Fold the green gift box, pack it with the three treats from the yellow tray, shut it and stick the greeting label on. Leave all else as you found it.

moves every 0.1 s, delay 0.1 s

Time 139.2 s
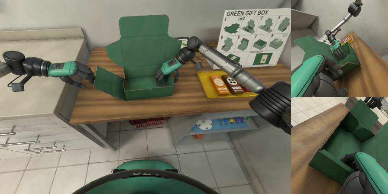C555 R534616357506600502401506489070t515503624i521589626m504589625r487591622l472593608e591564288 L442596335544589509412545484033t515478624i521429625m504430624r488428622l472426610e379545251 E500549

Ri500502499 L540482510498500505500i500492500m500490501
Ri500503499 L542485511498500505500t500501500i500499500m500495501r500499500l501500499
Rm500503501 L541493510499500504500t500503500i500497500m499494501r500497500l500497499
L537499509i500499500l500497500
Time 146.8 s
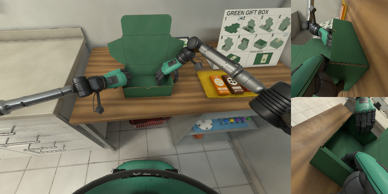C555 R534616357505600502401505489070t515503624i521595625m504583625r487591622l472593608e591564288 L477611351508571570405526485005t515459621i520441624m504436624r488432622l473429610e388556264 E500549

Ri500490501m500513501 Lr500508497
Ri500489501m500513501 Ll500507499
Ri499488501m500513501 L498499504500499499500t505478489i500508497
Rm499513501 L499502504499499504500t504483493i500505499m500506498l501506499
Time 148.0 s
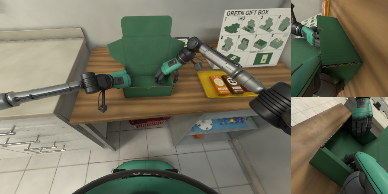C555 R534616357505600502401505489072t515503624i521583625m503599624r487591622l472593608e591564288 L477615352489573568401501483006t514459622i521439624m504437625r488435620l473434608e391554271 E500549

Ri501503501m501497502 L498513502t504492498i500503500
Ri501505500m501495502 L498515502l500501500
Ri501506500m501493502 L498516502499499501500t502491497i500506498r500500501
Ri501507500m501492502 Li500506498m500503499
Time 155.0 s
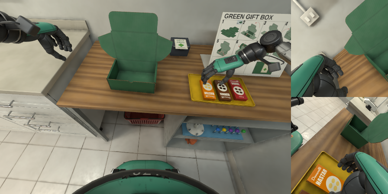C555 R586602343500600500401500511063t515508624i521586625m504586625r487587622l472588609e621554262 L430564344503598521485522404028t515475624i521432626m504431625r488430622l473429609e375532240 E500549

R499517500
R500533500
R501535500
R500524500
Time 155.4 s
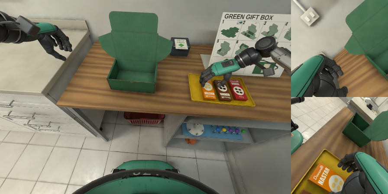C555 R586609343500600500401500511063t515508624i521586625m504586625r487587622l472588609e621556262 L430564344503598521485522404028t515475624i521432626m504431625r488430622l473429609e376532240 E500549

R500513500
hold
hold
Rt500503500i500497500m500497500r500497500l500496500
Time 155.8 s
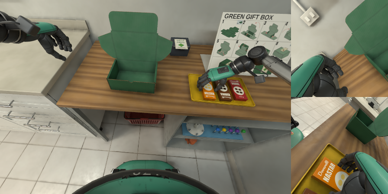C555 R586615343500600500401500511063t515508624i521586625m504586625r487587622l472588609e619558262 L430564344503598521485522404028t515475624i521432626m504431625r488430622l473429609e376532240 E500549

Rt500505500i500494500m500495500r500495500l500494500
Rt500505500m500495500r500495500
Rt500505500i500495500m500495500r500495500l500495500
Rt500499500i500499500m500495500r500495500l500495500
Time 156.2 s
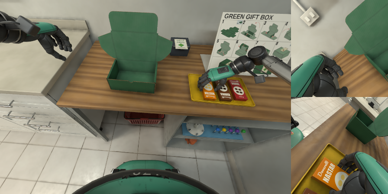C555 R586615343500600500401500511054t515512624i521581625m504581625r487582622l472582609e619558262 L430564344503598521485522404028t515475624i521432626m504431625r488430622l473429609e376532239 E500549

Rt500501500m499500500r500494500
Rt500506500i500498500m500501500
Rt500512499i500495500m500500499r500499500
Rm501498499r501498500
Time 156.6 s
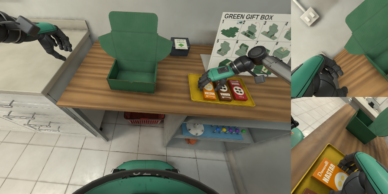C555 R586615343500600500401500511053t515512624i521580625m504580625r487578622l472578609e619558262 L430564344503598521485522404028t515475624i521432626m504431625r488430622l473429609e376532240 E500549

Rt500511499i500494500m500497500l500498500
Ri500493499m500496500
Rm500497500r500497499
hold
R499496500i500495500
R498481500
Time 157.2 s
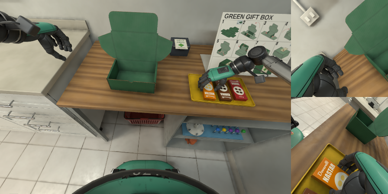C555 R586615343500600500401500511051t515513624i521579625m504579625r487578622l472576609e619558262 L430564344503598521485522404028t515475624i521432626m504431625r488430622l473429609e376532240 E500549

R495465501
R483463504
R469470507
R457478510e490499517
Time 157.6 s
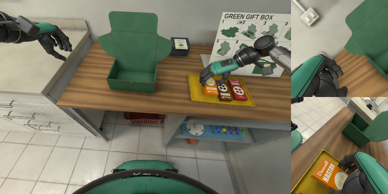C555 R583604344500600500401500511051t515513624i521579626m504579625r487578621l472576609e620556263 L430564344503598521485522404028t515475624i521432626m504431625r488430622l473429609e376532240 E500549

R450483512e486501521
R447484512e482503524
R447485512e480503525
R447485512
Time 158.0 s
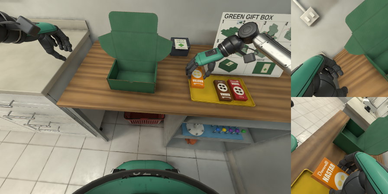C555 R563596348500600500401500511051t515513624i521579626m504579625r487578621l472576609e614556271 L430564344503598521485522404028t515475624i521432626m504431625r488430622l473429609e376532239 E500549

R447486511
R448487511
R449490510
R450494509
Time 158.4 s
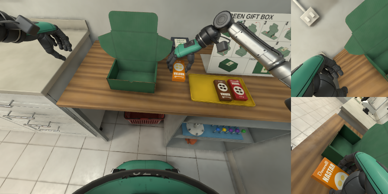C555 R540591353500600500401500511051t515513624i521579626m504579625r487578621l472576609e604557282 L430564344503598521485522404028t515475624i521432626m504431625r488430622l473429609e376532239 E500549

R451497508
R452498508e470496518
R452499507
R452499507
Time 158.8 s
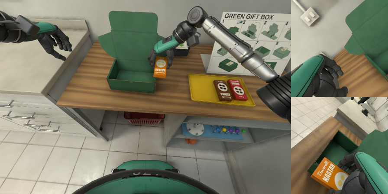C555 R519589357500600499401500511051t515513624i521579626m504579625r487578621l472576609e590556291 L430564344503598521485522404028t515475624i521432626m504431625r488430622l473429609e376532239 E500549

R451500507
R451499508
R452499507501500500500
R452499507
